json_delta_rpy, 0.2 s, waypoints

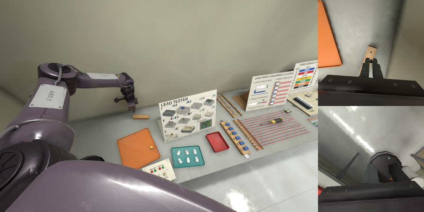R 129 -448 156, 1 0 -100, -99 12 -1, 0. L 523 381 106, 0 0 -100, 82 57 0, 8. Base. Head 20 50. Camera 126 26 756, 60 22 -77, 34 -94 0

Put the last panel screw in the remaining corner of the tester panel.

{"right": {"position": {"x": 0.3, "y": 1.5, "z": 0.7}}, "left": {"position": {"x": 0.2, "y": 1.6, "z": -0.9}, "rotation": {"roll": -0.6, "pitch": 0.1, "yaw": -0.4}, "grip": 0.00}, "base": {"forward": -2.2, "left": -34.5, "turn_left": 5.6}, "head": {"pan": -0.5, "tilt": 0.0}}
